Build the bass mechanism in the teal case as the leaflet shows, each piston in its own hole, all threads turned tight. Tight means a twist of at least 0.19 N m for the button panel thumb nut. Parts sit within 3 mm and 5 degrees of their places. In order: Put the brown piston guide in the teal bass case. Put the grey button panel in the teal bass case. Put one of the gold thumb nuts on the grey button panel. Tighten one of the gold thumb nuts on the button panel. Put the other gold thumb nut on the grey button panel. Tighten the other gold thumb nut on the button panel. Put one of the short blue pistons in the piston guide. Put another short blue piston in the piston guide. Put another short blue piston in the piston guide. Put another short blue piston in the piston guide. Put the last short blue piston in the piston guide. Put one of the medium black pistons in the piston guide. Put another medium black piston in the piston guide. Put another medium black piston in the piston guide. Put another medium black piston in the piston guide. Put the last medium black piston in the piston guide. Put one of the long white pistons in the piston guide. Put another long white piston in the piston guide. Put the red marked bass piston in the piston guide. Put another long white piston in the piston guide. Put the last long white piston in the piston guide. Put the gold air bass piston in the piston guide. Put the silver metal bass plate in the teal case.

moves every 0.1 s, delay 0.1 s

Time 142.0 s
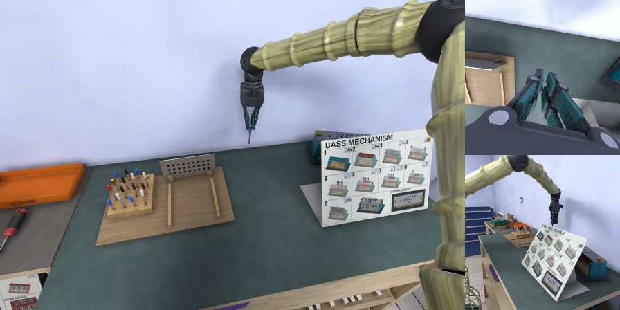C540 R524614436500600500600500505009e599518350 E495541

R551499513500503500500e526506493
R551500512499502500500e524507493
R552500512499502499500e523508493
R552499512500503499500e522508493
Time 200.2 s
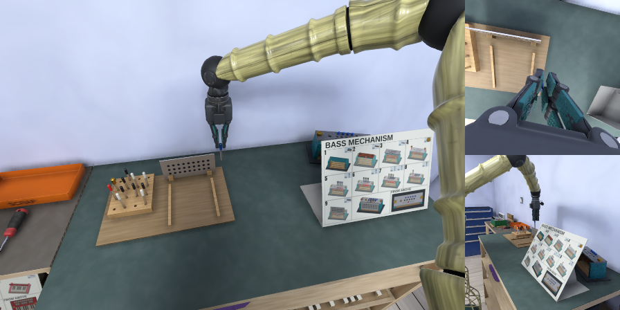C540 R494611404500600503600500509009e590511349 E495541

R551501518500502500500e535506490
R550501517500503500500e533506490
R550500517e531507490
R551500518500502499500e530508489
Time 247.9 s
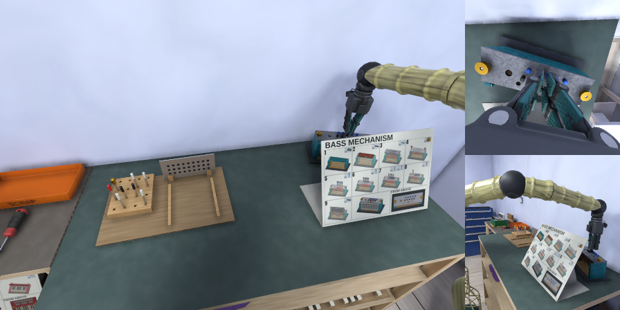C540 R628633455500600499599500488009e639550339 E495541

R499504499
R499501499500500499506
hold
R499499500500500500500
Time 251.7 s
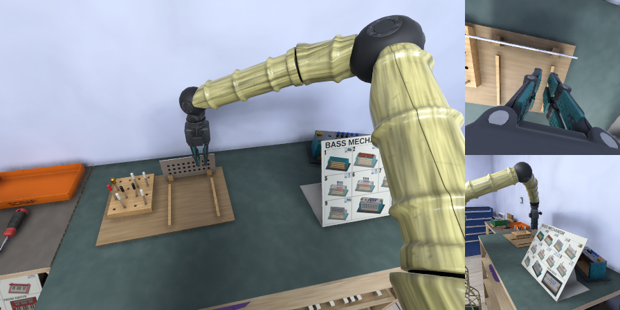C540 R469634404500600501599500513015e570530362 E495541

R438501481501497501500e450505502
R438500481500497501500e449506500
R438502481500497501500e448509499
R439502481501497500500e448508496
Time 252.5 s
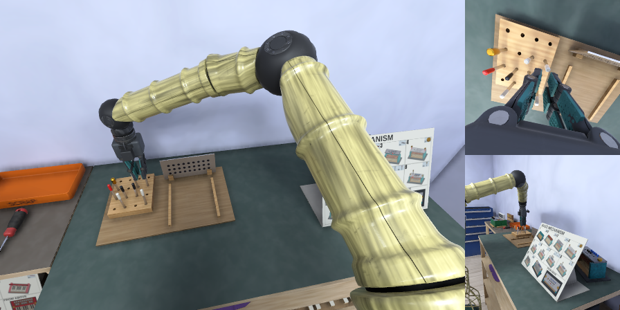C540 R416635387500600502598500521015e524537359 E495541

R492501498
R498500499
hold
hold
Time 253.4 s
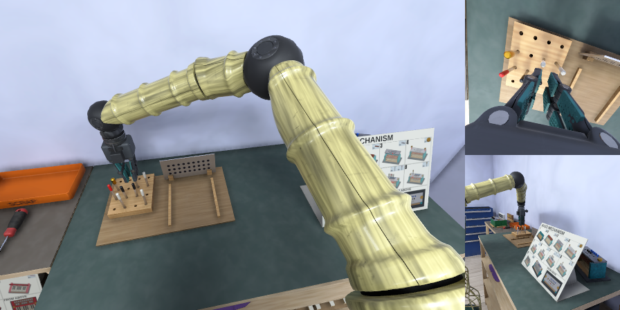C540 R413636386499600502597500522015e522537359 E495541

hold
hold
R499503499
R499507499
R499512499
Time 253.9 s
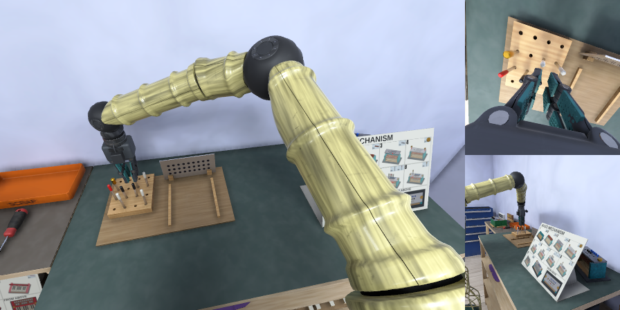C540 R412638385499600502597500522015e522538359 E495541

R499513498
R499511498
R499508499
R500504500
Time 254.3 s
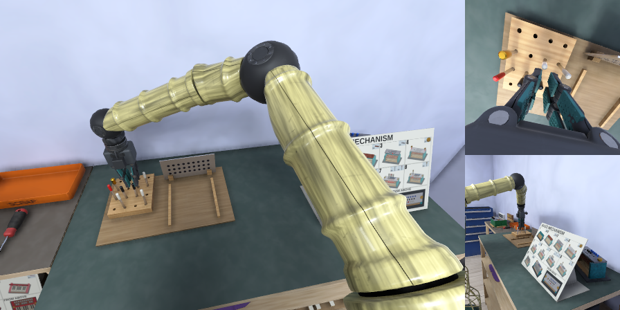C540 R412642385499600502597500522015e520540359 E495541

hold
R500500500500500500493
R500500500
hold
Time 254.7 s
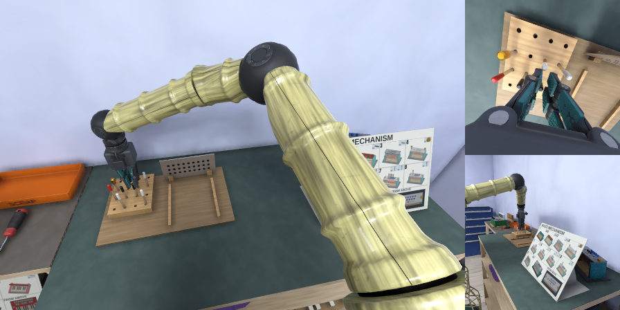C540 R412643385499600502597500522009e520540359 E495541

hold
hold
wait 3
R500494500e502498500
R500486500e504494499
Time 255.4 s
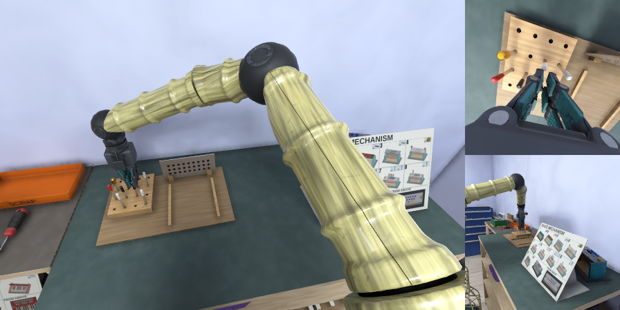C540 R412642385499600502597500522009e521540359 E495541

R502474500e506487498
R505465501e510482497
R514465505500501500500e518479497
R526471508e527480499
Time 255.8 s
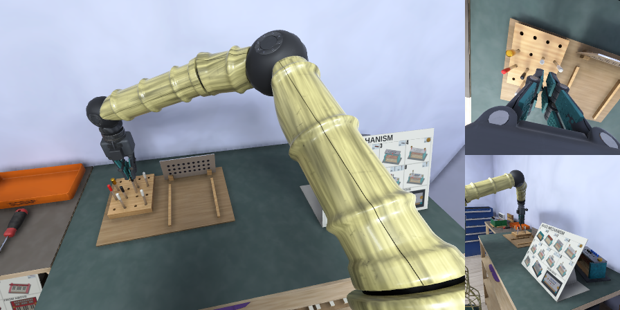C540 R415629386499600502598500522009e526533359 E495541

R538480512500502500500e536484502
R547490514500503500500e542488504
R551495515500502499500e544491503
R552496515500502499500e544493502
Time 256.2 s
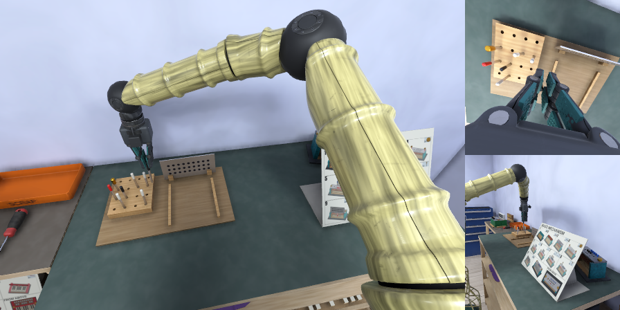C540 R434623392499600503598500519009e543527360 E495541

R551497515500502499500e544494500
R551497515500502499500e542494499
R551497515500503499500e542495498
R551497515e542496496
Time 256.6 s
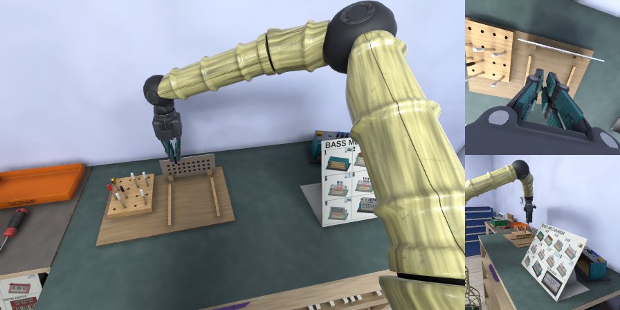C540 R457622399500600503599500515009e563524360 E495541

R551497515500502499500e541497495
R551496515500503499500e540497493
R551496516e540498492
R550497515500502499500e539500492
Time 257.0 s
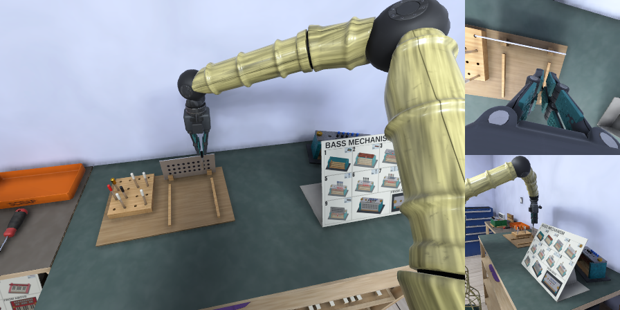C540 R476620405500600504599499512009e577523358 E495541

R550497515500502499500e538500491
R551497515500502500500e537500489
R551497515500503500500e536501488
R551496514500503499500e534502488
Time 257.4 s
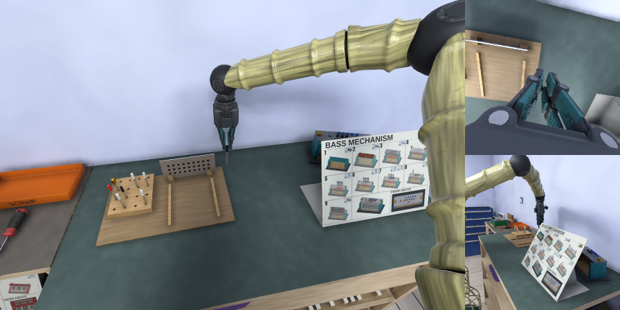C540 R502619413500600504600500508009e598523353 E495541

R551496514500502499500e533503488
R550497515500502499500e531503488
R550497515500502499500e530504487
R550497515500502499500e529505487
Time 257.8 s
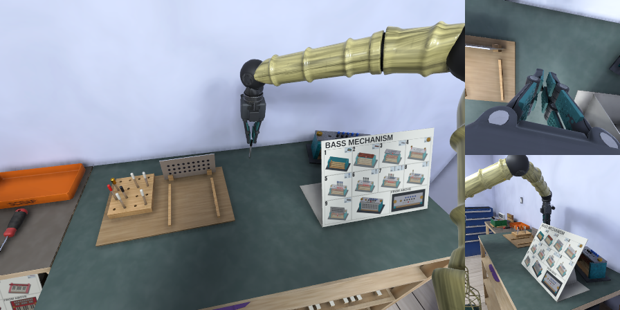C540 R524618420501600504600499505009e613525347 E495541

R551496515500503499500e529505486
R550495515501503499500e527504486
R550496514501502500500e525505486
R551497515500502500500e524507487
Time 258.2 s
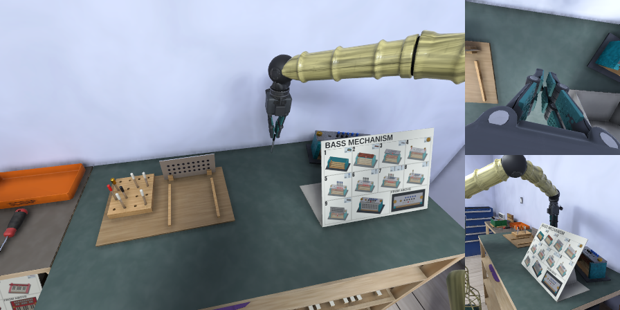C540 R546616427501600504600499501009e625527341 E495541

R550497515500502499500e521507488
R550497515500502499500e519506489
R550497514500503499500e518506489
R550496514501503499500e517506489
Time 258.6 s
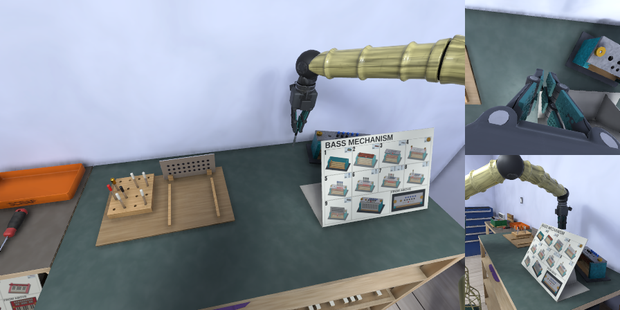C540 R566615433502600504600498498009e632530337 E495541

R550496514501502499500e515506490
R550497515501502499500e513507492
R549497515500502499500e512509493
R550496514500502500500
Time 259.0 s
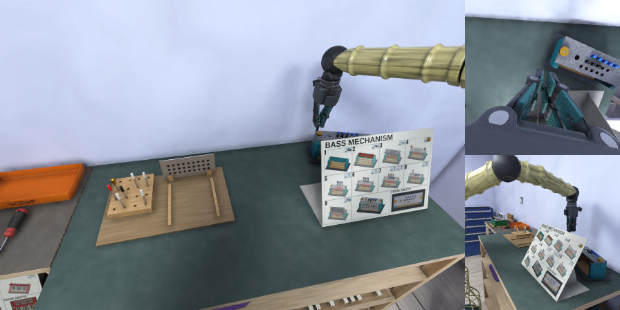C540 R591613441502600505600498495009e641534332 E495541

R550496514501503500500
R550496515501503499500e507507496
R549496515501502499500e504507499
R548497515501502499500e503508500
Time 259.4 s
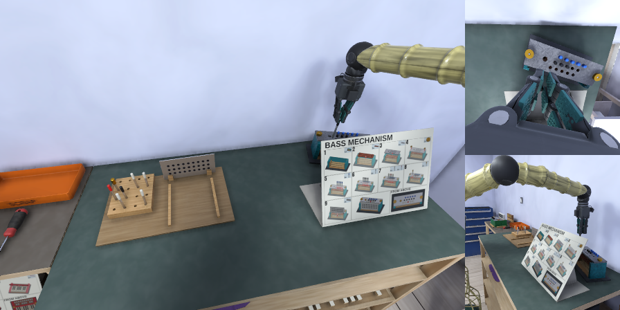C540 R614612448502600505600498491009e644537331 E495541

R544497513501502499500e502508501
R540497511500502499500e500508503
R528497508
R516498505501501499500
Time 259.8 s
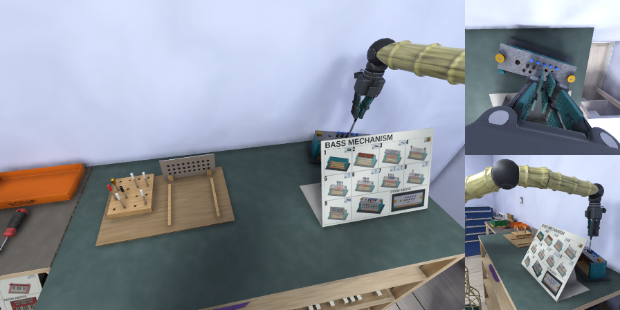C540 R631611453503600505599498488009e644541332 E495541

R506498502
hold
hold
hold
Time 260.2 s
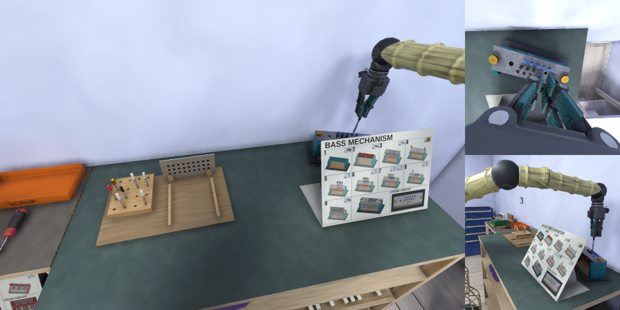C540 R633611454503600506599497488009e644541332 E495541

hold
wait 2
R498498499
hold
hold
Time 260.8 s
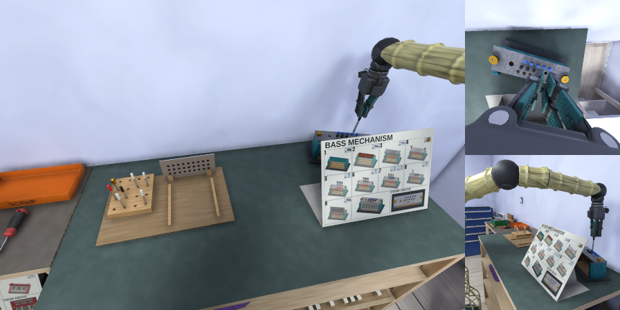C540 R633611454503600506599497488009e644541332 E495541

hold
R499504500
R499508500500500499500
R499514500
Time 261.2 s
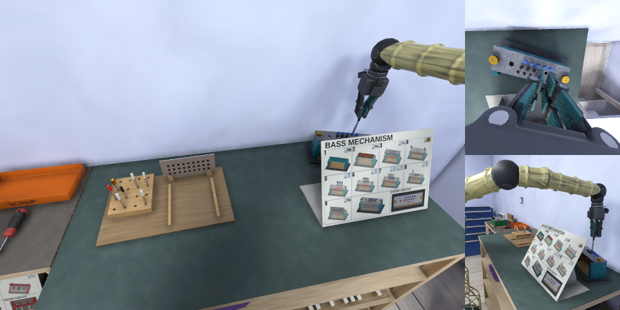C540 R633612454504600506599497488009e644541333 E495541

R499518500500500498500
R499521499
R499521499
R499522499e502512503
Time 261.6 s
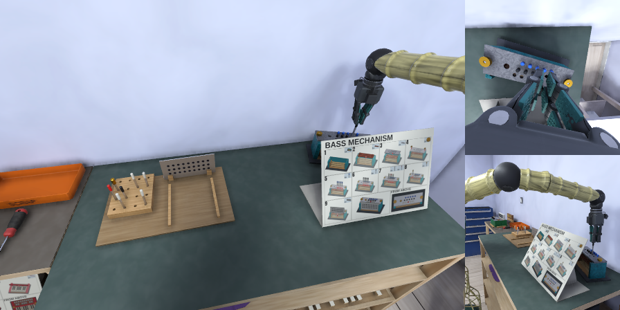C540 R633620454506600506599495488009e643543333 E495541

R499523500
R499522500
R499520499
R499514499
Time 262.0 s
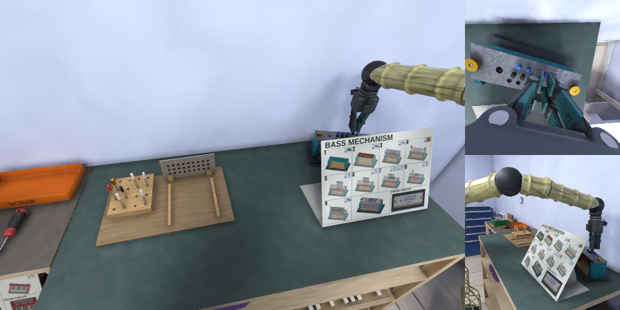C540 R632631454506600506599495488009e644548335 E495541

R499509499
R499504499
R499501500500500500506
hold
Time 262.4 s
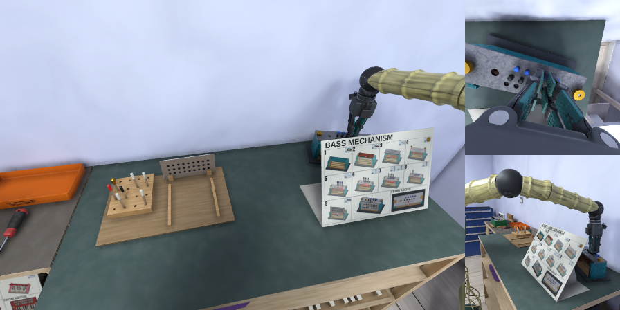C540 R632634454506600506599495488012e643549335 E495541

hold
hold
hold
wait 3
R495494498
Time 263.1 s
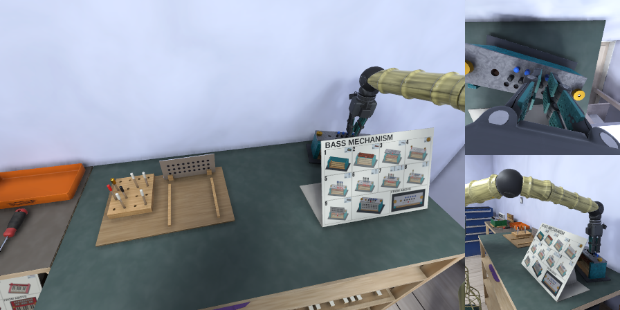C540 R632634454506600506599495488015e643549335 E495541

R489489496
R476487492499499500500e501492496
R462489489499498500500e500491497
R449494485500498500500e499489498
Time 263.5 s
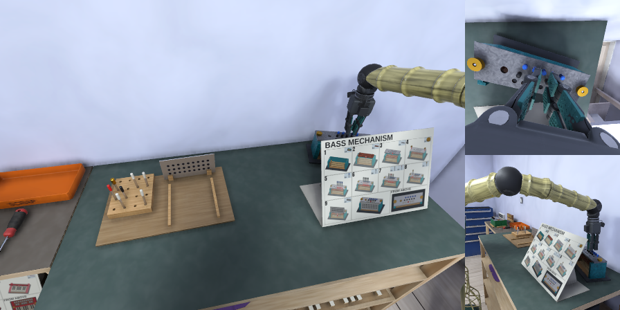C540 R627631453505600505599495488015e644547334 E495541

R441499483500498500500e496488499
R438500481499497501500e492489503
R437501481499497501500e489489506
R437501482499497501500e487491508
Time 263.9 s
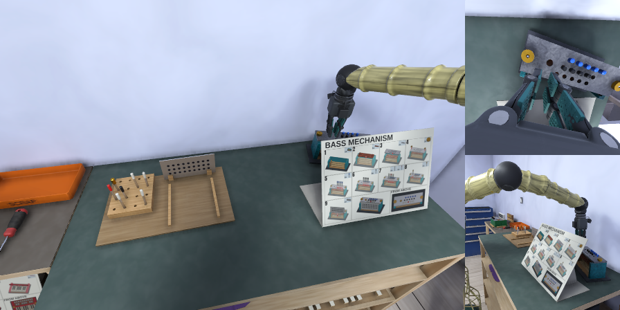C540 R600630444505600505600496492015e641540335 E495541

R437501482499497501500e485492510
R437502482499497501500e482492512
R436501481499497501500e480491513
R436501481e477492514
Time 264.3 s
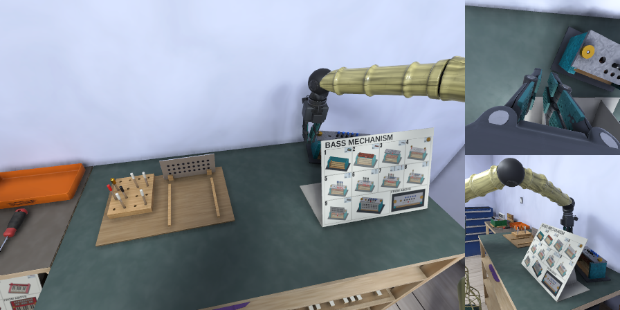C540 R576631436504600505600496496015e635537338 E495541

R437502482499498501500e475493515
R437502482499497501500e473494516
R438501482500497501500e471493516
R437502481500497501500e469494516
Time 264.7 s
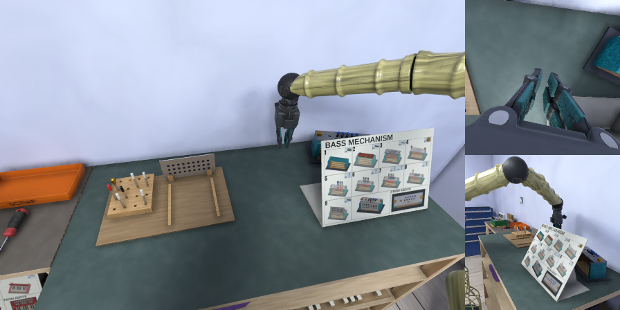C540 R548631428503600504600497500015e624534345 E495541

R437501481500497501500e466495517
R437501481499497501500e464495516
R437501482499497501500e461496516
R437502481500497501500e459497516
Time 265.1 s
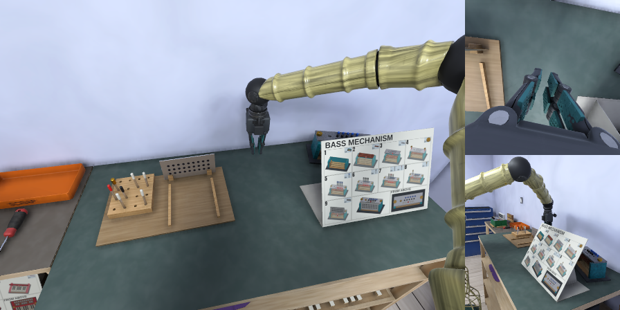C540 R517632418502600504600497505015e604530353 E495541

R437501481500497501500e459499515
R438501481e457498513
R438502482500498501500e454499512
R437502482500497501500e454501511
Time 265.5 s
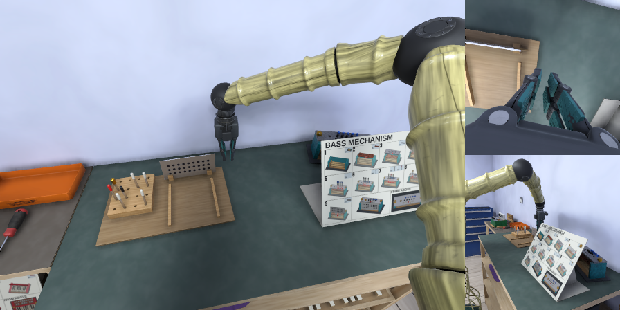C540 R490633409502600503600498509015e585529359 E495541

R437502481499497501500e452503510
R438501481500497501500e452504508
R438502481500497501500e451505506
R438502482500497501500e450506504
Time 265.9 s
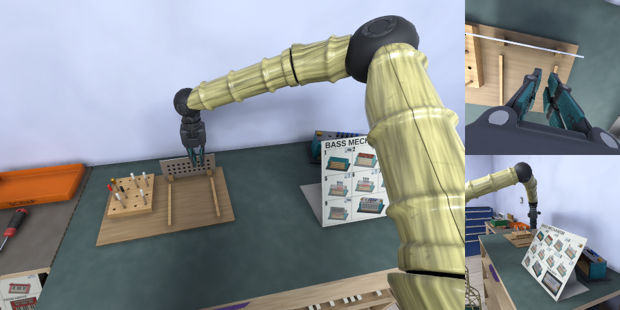C540 R463634401501600503599498513015e563531362 E495541

R437501481500497501500e449506502
R438501481500497501500e448508500
R438501481e448509498
R439502481500498501500e448511496
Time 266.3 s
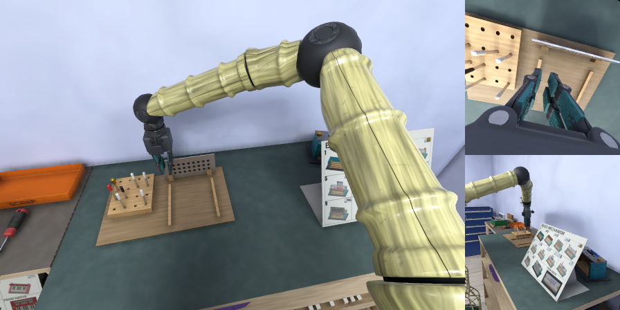C540 R435635392501600502598499517015e539534362 E495541

R439502482500497501500e449511493
R445502483500497501500e453512492
R454501486e461510492
R468500491501499501500e474507494
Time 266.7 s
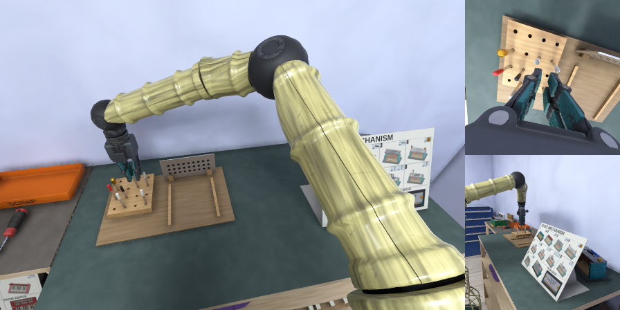C540 R410636384500600502598499521015e519539358 E495541

R481500494501499501500
R492500497500499501500
hold
hold
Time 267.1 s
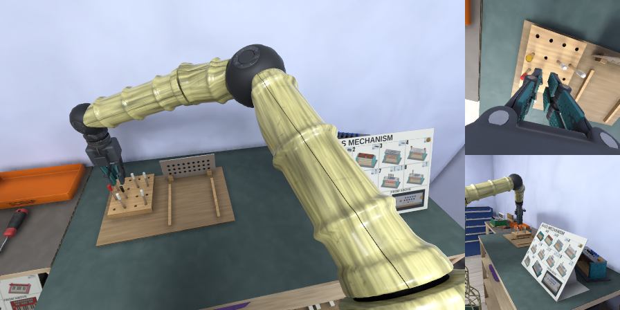C540 R403636382500600502597500522015e514541357 E495541

hold
hold
R501501500
R502501501
hold
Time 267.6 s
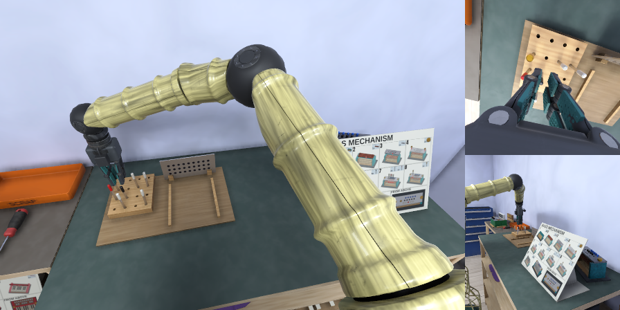C540 R403636382499600502597500522015e514541357 E495541

hold
hold
R499503499
R499507500
R499511500
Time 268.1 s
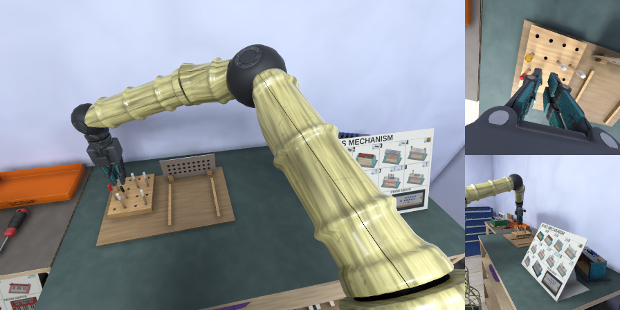C540 R403637382499600502597500522015e514541357 E495541

R499513500
R499511499
R500507499
R500503500
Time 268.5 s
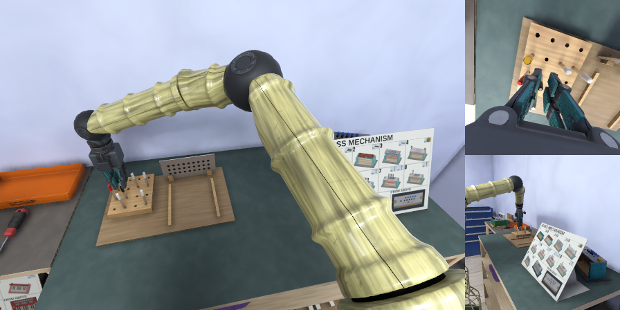C540 R403642382499600502597500522015e513543358 E495541

R500501500
hold
R500500500500500500493
hold
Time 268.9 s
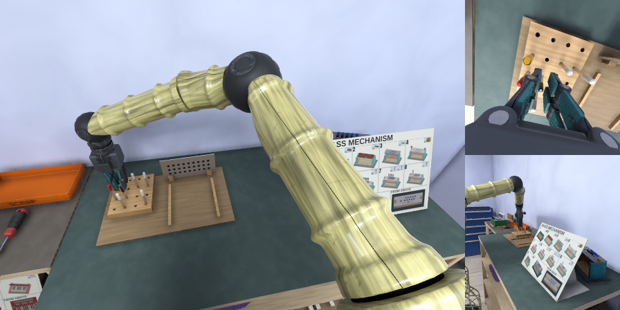C540 R403643382499600502597500522015e513544358 E495541

hold
hold
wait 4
R500494500
R501486500e505495500
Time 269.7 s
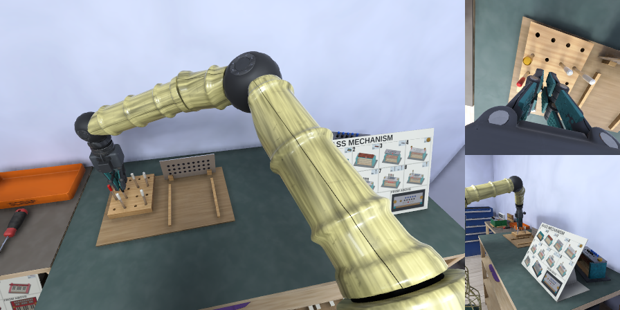C540 R403643382499600502597500522009e513543357 E495541

R503473501e508488499
R506465502500501500500e511481498
R515465504e518480500
R526471507500501500500
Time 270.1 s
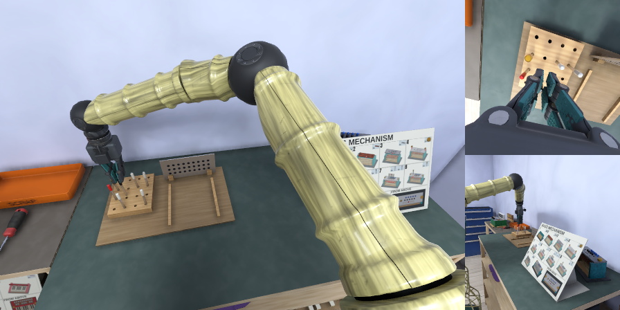C540 R404632383499600502598500522009e516538357 E495541

R539481512499502500500
R548490515499502500500e544488507
R552496515499502500500e548492507
R552497515500502500500e547492505
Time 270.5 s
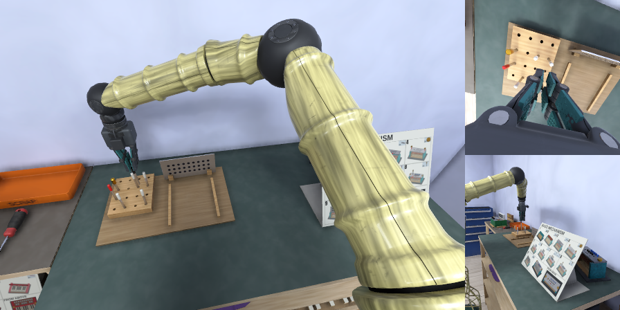C540 R420623387499600502598501520009e531531359 E495541

R552497515500502499500e546493503
R552497515499502499500e545494501
R552497515499502500500e544495500
R551497515499503500500e544496498
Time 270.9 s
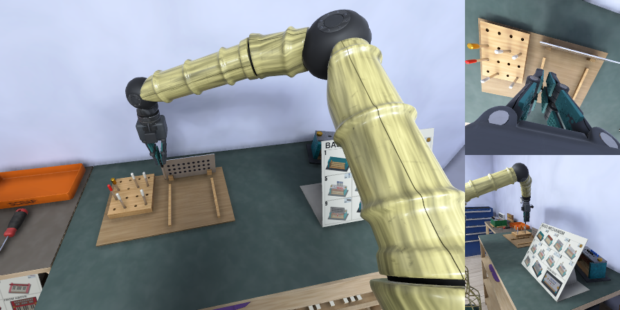C540 R443622394499600502599501517009e552527361 E495541

R551497515e543497497
R551497515500502499500e542497495
R551496516500503499500e542498494
R552497515e542500493
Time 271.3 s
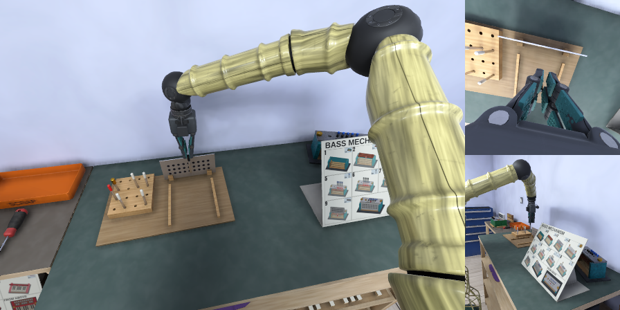C540 R468621402499600502599501513009e576526359 E495541

R552497515499502500500e541500491
R551497514499502500500e539500490
R551496514500502499500e538502490
R552496515500502499500e537502489
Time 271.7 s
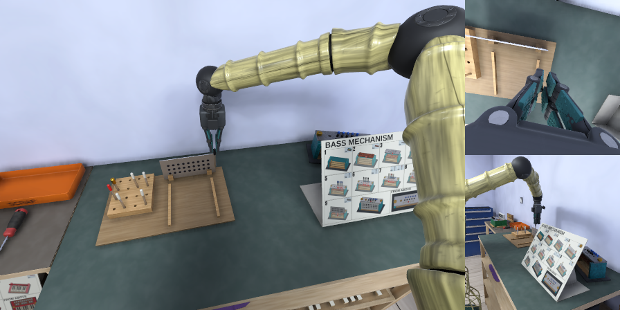C540 R491619409498600501600502510009e595526355 E495541

R552497515500503499500e536503488
R551497515e534503487
R551498515500502500500e533504487
R551497514499502500500e531504487
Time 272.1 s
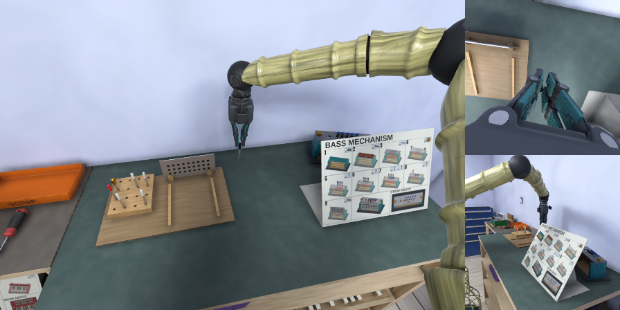C540 R513618416499600501600501506009e611528349 E495541

R551496514499502499500e530505486
R551497515500503499500e528506486
R551497515e527506486
R551496514500502500500e525505486
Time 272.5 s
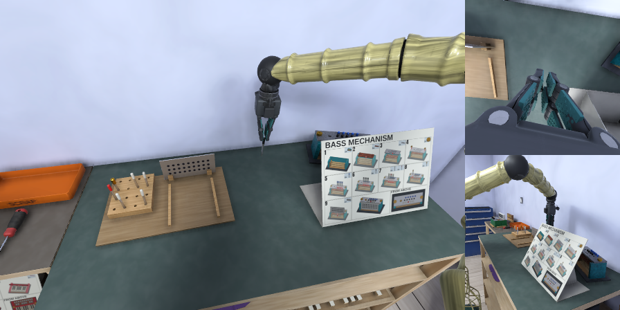C540 R533617422499600501600501503009e621530345 E495541

R551496515500502500500e523505487
R550497514500502499500e521506488
R551497515500503499500e520507488
R551497515e518507488
